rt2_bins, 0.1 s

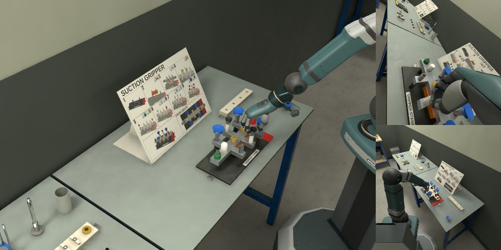R 492 -147 953, 2 -3 -100, 95 -32 3, 9, tips 15 34 124, 23 58 124, 5 58 124. Base. Camera 1161 869 1906, -29 -73 -62, -94 34 5

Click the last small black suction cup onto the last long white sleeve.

0 128 128 126 128 128 128 255 128 128 128 128 128 128 128 128 128 128 128 128
